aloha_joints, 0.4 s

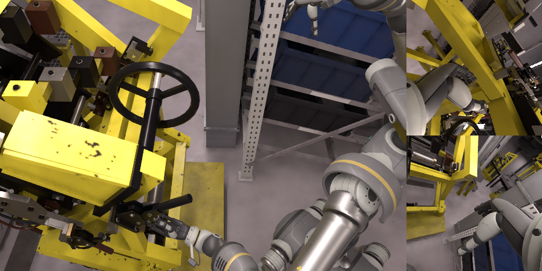R joints 142 10 -81 68 -80 106 -119, 430 29 1608, 0 0 -100, 100 0 0, 81, tips 13 -10 103, 18 89 104, 3 90 105, -11 90 102, -24 88 86. L joints -49 74 18 100 -66 -52 -30, 431 621 1176, 55 37 75, -71 -26 65, 48, tips 12 -9 104, 17 -69 105, 3 -70 105, -11 -70 102, -23 -72 92. Torso joints 365. Camera 8 786 2166, 46 -41 -79, -68 -73 -1
[-0.854, 1.288, 0.309, 1.743, -1.151, -0.901, -0.519, 0.59, 0.012, -0.009, 0.104, 0.017, -0.069, 0.105, 0.003, -0.070, 0.105, -0.011, -0.070, 0.102, -0.023, -0.072, 0.092, 2.482, 0.180, -1.421, 1.195, -1.394, 1.845, -2.081, 1.00, 0.013, -0.010, 0.103, 0.018, 0.089, 0.104, 0.003, 0.090, 0.105, -0.011, 0.090, 0.102, -0.024, 0.088, 0.086, 0.365]

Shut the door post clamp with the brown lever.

[-0.768, 1.326, 0.189, 1.452, -1.054, -0.802, -0.428, 0.59, 0.012, -0.009, 0.104, 0.017, -0.069, 0.105, 0.003, -0.070, 0.105, -0.010, -0.070, 0.102, -0.023, -0.072, 0.092, 2.480, 0.180, -1.421, 1.196, -1.395, 1.844, -2.081, 1.00, 0.013, -0.010, 0.103, 0.018, 0.089, 0.104, 0.003, 0.090, 0.105, -0.011, 0.090, 0.102, -0.024, 0.088, 0.086, 0.366]
